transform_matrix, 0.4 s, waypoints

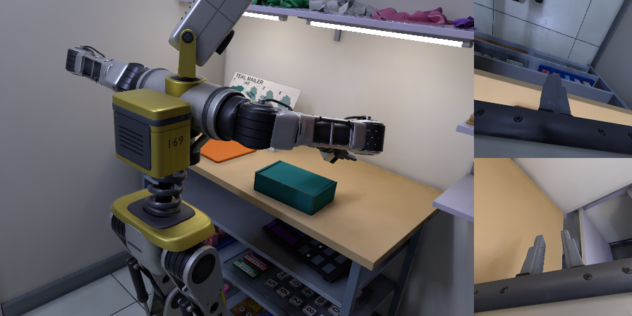R 623 -238 163, 82 -43 -38, 15 -47 87, 26. L 269 344 133, 0 0 -100, 0 100 0, 0. Base. Camera -614 -709 660, 71 58 -40, 65 -75 8
right matrix: 0.553 0.154 0.819 0.623 0.768 -0.475 -0.429 -0.238 0.323 0.866 -0.381 0.163; gripper: 0.026
left matrix: -1.000 0.000 0.000 0.269 0.000 1.000 -0.003 0.344 0.000 -0.003 -1.000 0.133; gripper: 0.000
base: 0.000 0.000 0.000

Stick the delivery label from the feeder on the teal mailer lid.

right matrix: 0.552 0.155 0.819 0.623 0.768 -0.476 -0.428 -0.238 0.323 0.866 -0.382 0.162
left matrix: -1.000 0.000 0.000 0.269 0.000 1.000 -0.002 0.344 0.000 -0.002 -1.000 0.133
base: -0.036 -0.004 0.240
